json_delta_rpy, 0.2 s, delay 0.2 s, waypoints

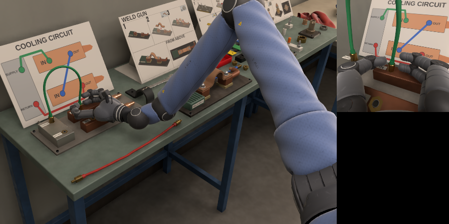R 791 -819 75, 92 -39 -10, -38 -92 5, 28, tips 0 -26 158, 15 24 160, -15 24 160. Base. Camera 362 337 856, 7 -83 -56, -99 -11 5

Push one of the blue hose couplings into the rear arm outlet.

{"arm": {"position": {"x": -48.4, "y": 20.0, "z": 18.9}, "rotation": {"roll": 0.3, "pitch": 0.0, "yaw": 0.2}, "thumb": {"thumb_x": 0.0, "thumb_y": -0.6, "thumb_z": -0.4}, "index": {"index_x": 0.0, "index_y": 0.9, "index_z": 0.0}, "middle": {"middle_x": 0.0, "middle_y": 0.0, "middle_z": -0.1}}, "base": {"forward": -0.1, "left": -0.1, "turn_left": 0.0}}
